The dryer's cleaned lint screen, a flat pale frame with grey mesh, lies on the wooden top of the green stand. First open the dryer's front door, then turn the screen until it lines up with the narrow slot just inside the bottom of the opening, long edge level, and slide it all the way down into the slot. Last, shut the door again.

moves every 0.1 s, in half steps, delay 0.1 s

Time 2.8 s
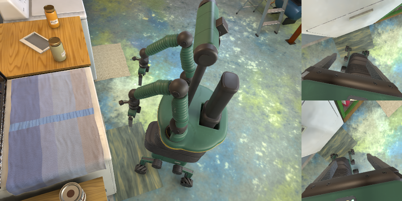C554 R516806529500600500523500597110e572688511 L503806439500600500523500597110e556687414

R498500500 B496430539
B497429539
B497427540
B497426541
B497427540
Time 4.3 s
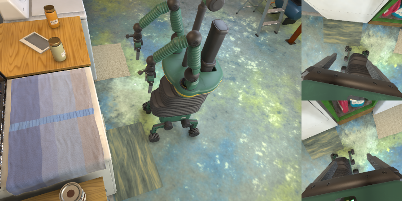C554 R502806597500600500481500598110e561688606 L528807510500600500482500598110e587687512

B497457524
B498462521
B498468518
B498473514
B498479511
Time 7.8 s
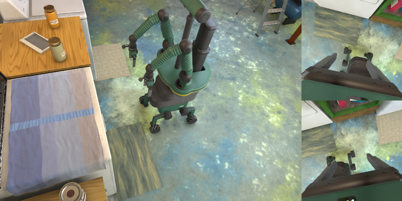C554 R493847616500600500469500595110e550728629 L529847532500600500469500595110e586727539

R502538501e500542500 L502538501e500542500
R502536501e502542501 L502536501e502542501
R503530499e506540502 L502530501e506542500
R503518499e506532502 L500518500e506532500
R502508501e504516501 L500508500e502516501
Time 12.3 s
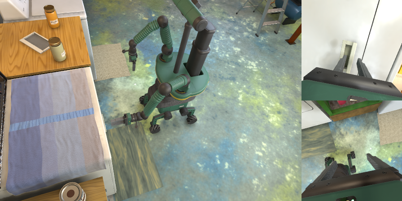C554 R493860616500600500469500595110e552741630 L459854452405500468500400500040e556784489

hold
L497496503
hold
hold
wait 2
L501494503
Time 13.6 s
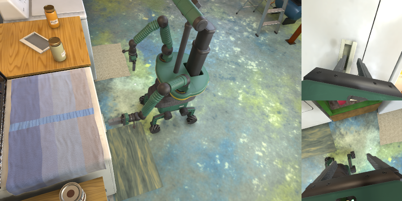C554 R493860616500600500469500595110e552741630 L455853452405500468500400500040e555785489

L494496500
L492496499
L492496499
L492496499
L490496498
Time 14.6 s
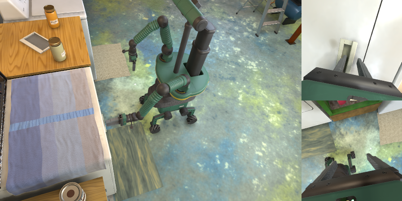C554 R493860616500600500469500595110e552741630 L450853451405500469500400500040e553787490

L490496498
L493496497
L493496497
L493496497
L490498498
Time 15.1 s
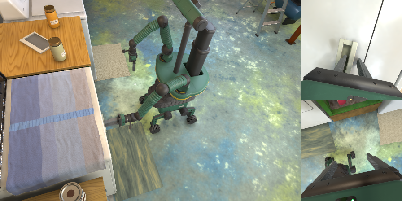C554 R493860616500600500469500595110e552741630 L448853450405500469500400500040e552788490

L490498498
L490496498
L492494499
L493494497
L491496496
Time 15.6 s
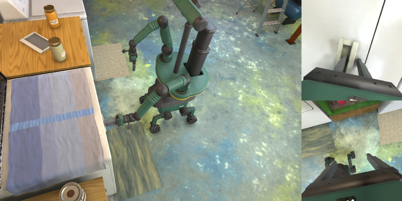C554 R493860616500600500469500595110e552741630 L445853449405500469500400500039e551789490

L502496501
hold
hold
hold
hold
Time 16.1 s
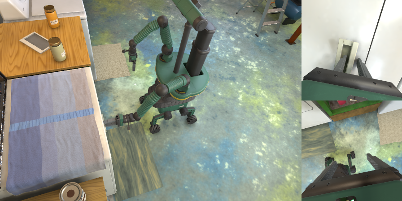C554 R493860616500600500469500595110e552741630 L445853449405500469500400500040e551789490

hold
L502496501498500499460
hold
hold
L499492502499500502500
hold
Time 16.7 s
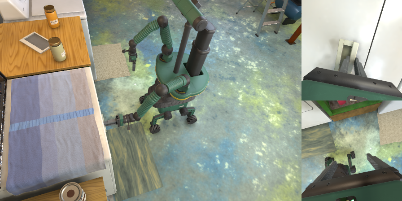C554 R493860615500600500469500595110e552741630 L445854449405500468500400500020e551789490

hold
L503492503
L509492505499500504500
L518494509497500507500
L528494511496500511500
L541494516494500515500
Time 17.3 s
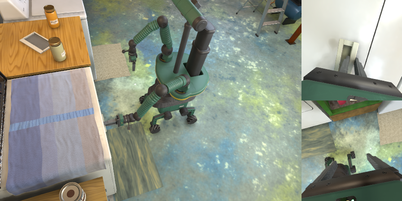C554 R492860615500600500469500595110e552741630 L445854449405499468501400500020e551789490

L554496521493500519500
L573502528493500525500
L577506529492500527500
L590516533490500531500e526570454
L598524535489502534500e545596440
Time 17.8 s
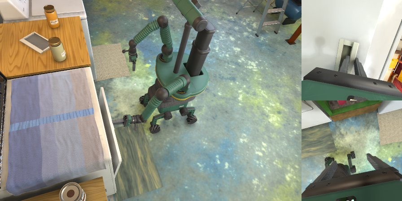C554 R493860615500600500469500595110e552741630 L462856454408478469521402507020e553796486

L600534536488502536500e555620442
L598540535488502536515e560632455
L591548535487502534500e565634469
L584550532489502530500e568632485
L570546525495500519500e565602493
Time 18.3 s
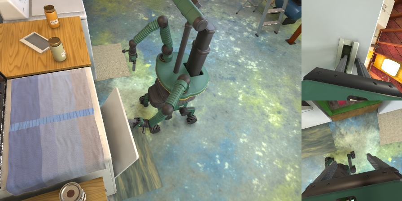C554 R493860615500600500469500595110e552741630 L487866463420446473551416517035e567826473

L555540519e560568495
L547538516502500494500e562538490
L547542516504500484500e570524486
L551552518507500477500e585520485
L555562519510500474500e592522490
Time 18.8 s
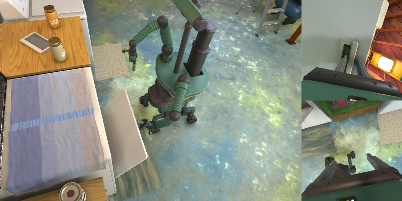C554 R493860616500600500469500595110e552742630 L501877468421445473552417518035e584844471

L555570519510500474500e574518496
L553574518511500472500e548510499
L549580517511500472500
L544582515511500470500
L537586514510500469500
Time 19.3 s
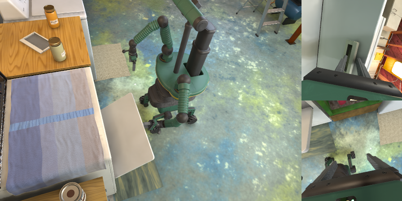C554 R493860616500600500469500595110e552742630 L517898473410468470530405510035e601848470

L534588513510500468500
L528592511512500468500
L522592509512500468500
L517586506509500471500
L511576504508500473500
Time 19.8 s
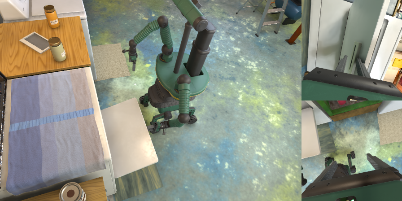C554 R493860615500600500469500595110e552742630 L527923476405495468505400501034e605853472

L506564502507500477500e487508506
L500552500506500483500e485508505
L497542501505500487500
L496534500502500490500
L494528500503500493500
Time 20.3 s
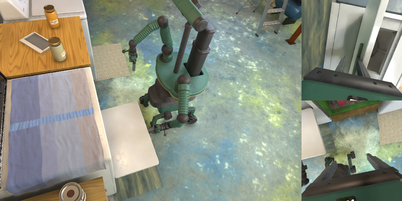C554 R493860615500600500469500595110e551742630 L530938477406511469490401496034e604857474

L494524500503500493500
L493522497
L493520497500500494500
L496522500
L496518500502500494500
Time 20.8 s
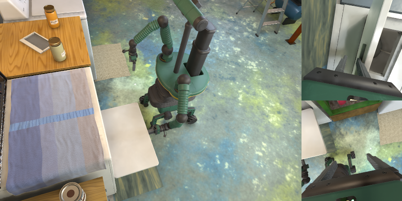C554 R493860616500600500469500595110e551741630 L529945477406515469486401496035e603860477

hold
hold
hold
L508498501501500498500
L518498503501500496500
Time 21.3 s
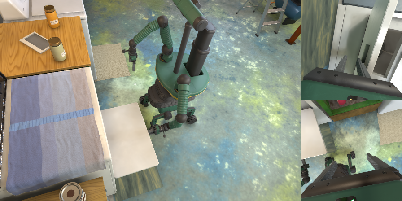C554 R493860615500600500469500595110e551742630 L529947477406517469484401495035e602861477

L532498506502500494500
L544498508502500490500
L553488507502500488500
L554476506506500485500
L544454504506500483500
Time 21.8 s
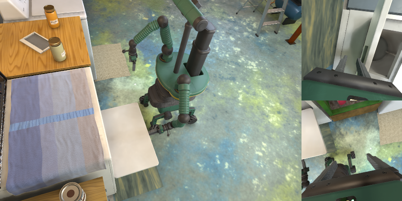C554 R493860615500600500469500595110e551742630 L540946479408525469476403492035e606856474

L532434500505500481500
L524418494504502478500e486380458
L519412490505506476540
L520418482500510477540
L525428473494514476540
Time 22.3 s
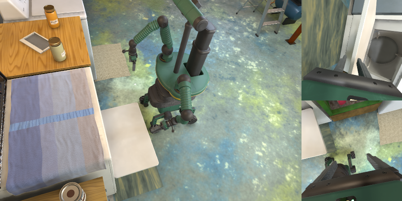C554 R493860615500600500469500595110e551741630 L548928477415545473457411488046e605829464

L533440465490520477540
L539448459489526479540
L543450456487528478528
L543446456485526477500
L544438459485526477500
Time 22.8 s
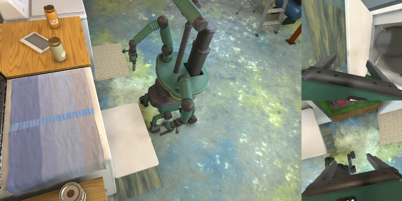C554 R493860615500600500469500595110e551741630 L557913467422561484438422507110e599798465

L543434461487528478500
L543428465487528478500
L541424471485526477500
L541420477485526477500
L541418483487526478500
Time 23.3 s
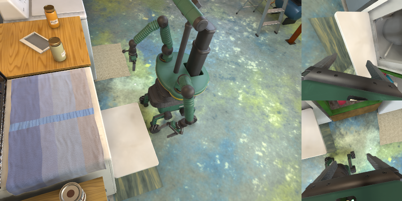C554 R493860615500600500469500595110e551741630 L569895458434575493428439533110e594773477

L540418490488528476500
L539420494488528476500
L537422497488528476500
L538424502487526478500
L538428506487528478500
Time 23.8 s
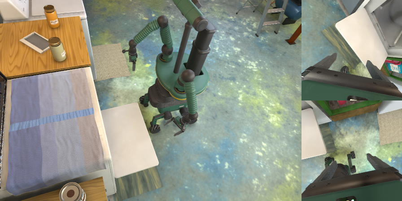C554 R493860615500600500469500595110e551741630 L579875455451587497428461557110e592754496

L538430506488528476500
L539432504488528476500
L540434502488528476500
L541436499488528476500
L541436494488526476500
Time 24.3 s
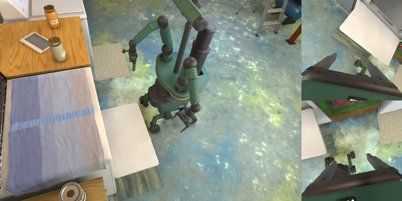C554 R493860616500600500469500595110e551741630 L590857456469595496439484577110e595743515

L537442488489524479500
L530450488492520482500
L523464490494514487500
L515476495497508492500
L507488498498504495500
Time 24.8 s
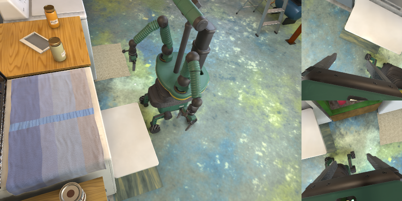C554 R493860616500600500469500595110e551741630 L598845453483598491452499588110e600740526

hold
hold
hold
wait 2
R502494501 L502492501
R502486501e500488500 L502484501e498490499
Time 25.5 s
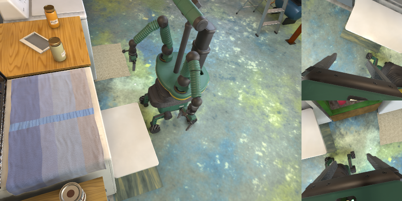C554 R493860616500600500469500595110e551741630 L598844453485598491453501588110e601739527

R501476503e498478499 L501476503e496478499
R499470502e498470499 L499470502e497470497
R502464501e498464499 L501462503e501464498
R502454501e500458500 L501454503e502458501
R501446503e504454501 L501446503e501456503
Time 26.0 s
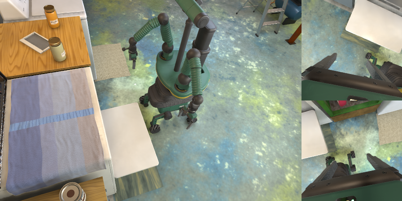C554 R493852615500600500469500595110e551735630 L598837452485598491453501588110e600734527

R501444503e506456502 L501444503e503456503
R501448503e504456501 L502446501e503456503
R501454503e500458500 L502452501e500458500
R500456500e498458499 L502456501e499458497
R500456500e498458499 L501456503e501458498
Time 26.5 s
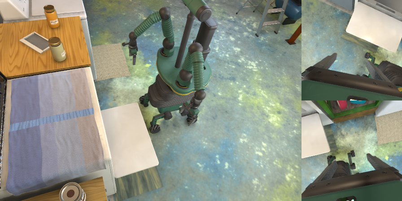C554 R493839616500600500469500595110e553724630 L599824453485598491453501588110e601722528

R501454503e500458500 L501454503e500458500
R501456503e500458500 L502456501e500458500
R502456501e500458500 L502454501e500458500
R502458501e500458500 L502456501e500458500
R501458503e500458500 L499456502e498458499
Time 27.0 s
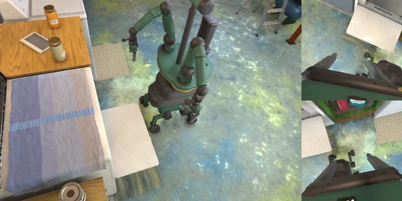C554 R493828615500600500469500595110e552712630 L599812452485598491453501588110e601711528

R501454503e500458500 L501454503e500458500
R501454503e500458500 L501454503e500458500
R502458501e498458499 L501456503e501458498
R502456501e498458499 L501456503e501458498
R501456503e500458500 L502456501e499458497
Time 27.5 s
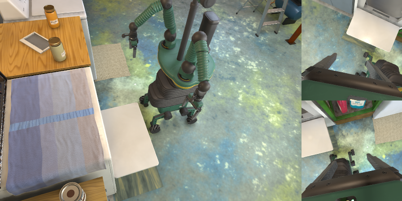C554 R493817615500600500469500595110e552701630 L598801453485598491453501588110e601699528

R501454503e500458500 L502454501e500458500
R501458503e498458499 L501456503e500458500
R500456500e498458499 L501456503e500458500
R502456501e500458500 L501456503e498458499
R501456503e500458500 L501454503e500458500
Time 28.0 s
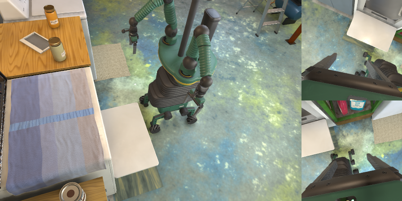C554 R493806615500600500469500595110e552690630 L598790452485598491453501588110e601688528

R501454503e500458500 L501452503e500458500
R501456503e500458500 L501456503e501458498
R501456503e500458500 L502456501e501458498
R501458503e498458499 L504456501e499458497
R502454501e500458500 L501452503e500458500
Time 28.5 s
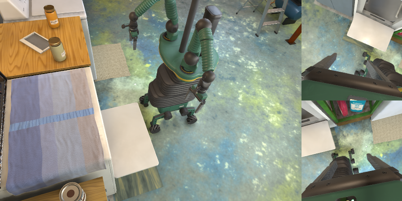C554 R493794616500600500469500595110e552679630 L599779452485598491453501588110e601677528

R502454501e500458500 L501454503e500458500
R501460503e498458499 L501460503e499458497
R501468503e492460499 L501468503e494458493
R501476503e494470500 L501476503e496470494
R501486503e498484499 L501484503e499484497
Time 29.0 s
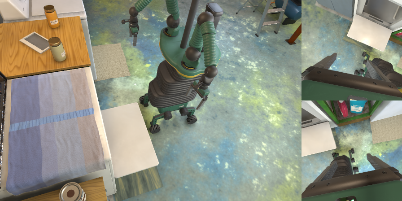C554 R493785615500600500469500595110e552668630 L599769452485598491453501588110e600666527

hold
hold
hold
hold
B501499499
B504492495
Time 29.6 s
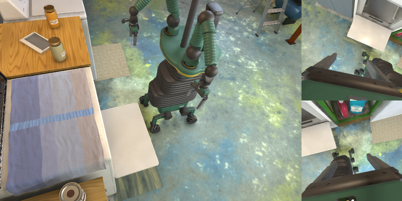C554 R493784615500600500469500595110e551666630 L598768452485598491453501588110e600664527

R501496503 B509481488
B514469480
B518459474
B522450469
B524445465
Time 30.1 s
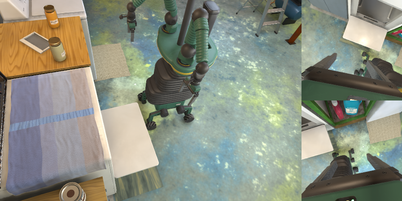C554 R486783631500600501474499597110e544666643 L582769462484598493458500591110e589663538

B525443463
B525444463
B524446464
B522451467
B519459473
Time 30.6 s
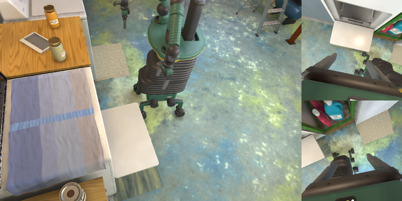C554 R471784670500600500487500599110e531666676 L546768490484598494469501595110e559664566

B514469479
B509480486
B505491494
B507497495
B517496488
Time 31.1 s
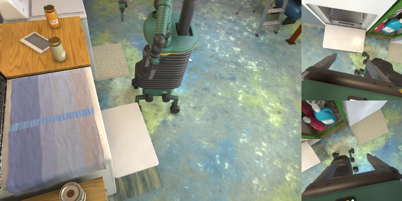C554 R465784696500600499495501600110e526665693 L525767511483598494477502597110e545664580

B530493479
B542489472
B551486466
B557484462
B559484460
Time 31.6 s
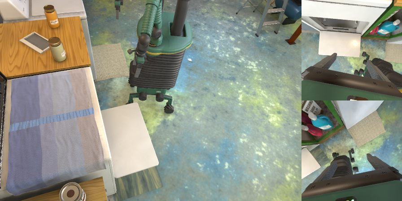C554 R452783705500600500503500600110e512666700 L496769516483598497486500599110e523664587

B557484461
B552486464
B545489469
B535492476
B522495484
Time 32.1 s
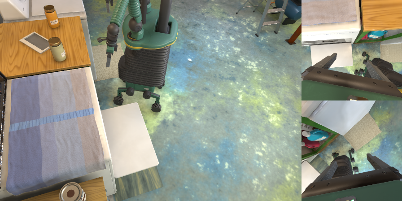C554 R432784730500600500517500598110e491666714 L448768536483599499500501600110e486664601

B509498493
hold
hold
hold
hold
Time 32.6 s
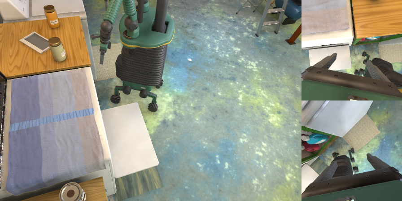C554 R429784734500600500520500598110e487665717 L440768540483598499502501600110e479664604

hold
hold
hold
hold
hold
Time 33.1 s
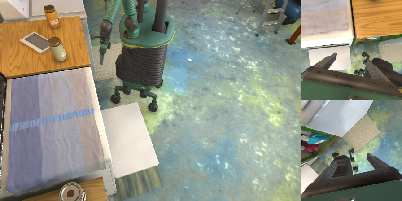C554 R429784734500600500520500598110e487666717 L440768540483598500502501600110e479664604

hold
R500498490496500501460 L493496509500500502500
R500498476490500501460 L482494517501500504500
R499500454482500503460 L464492530501500506500
R498502432475500506460 L446490543499502508500
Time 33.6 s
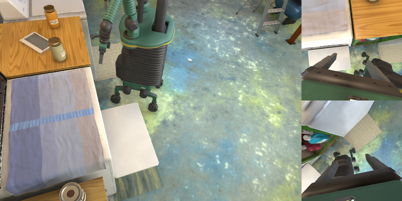C554 R429784732500600498520502598102e487666717 L439768541482598500502501600110e479664604

R495504414469498507464 L429488555500502512500
R493502402465498507500 L419488565502502514500
R494500394461500508500 L413486568502500514500
R494500392459500508500 L413486568500502514500
R492500394459498508500 L413486568500502514500
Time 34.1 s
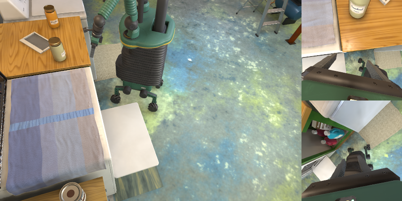C554 R427785708495595470519531593044e486666718 L419766556472596500503500600110e483663608

R490500394458498506500 L413486568502502516500
R488498395461500508500 L413486568502502516500
R488496395461500508500 L411486568502502516500
R488496395459500508500 L413486568500502514500
R487496397459498508500 L413486568500502514500
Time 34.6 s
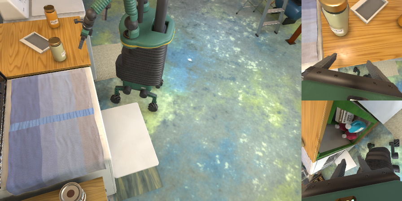C554 R424786680490578439515562577044e478669722 L395763573460592502505500600110e480663610

R490496396459498508500 L411484568502502516500
R495496398459500508500 L413484568502500516500
R499496397461500508500 L413484566500500516500
R501494397461500508500 L413486564500502516500
R501492399459500508500 L411490552500502514500
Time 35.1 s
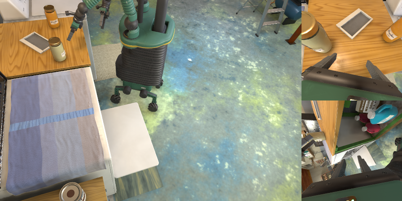C554 R421786652487551415509586550044e461681729 L372760591450586503505500600110e471664612

R499494399459500508500 L407494538502502514500
R497494399461500508500 L402500519502502514500
R495494402463500508500e430602478 L400508497500502514500
R497494411465500507500 L398512481500502514500
R499494425471500506500 L397514473500500514500
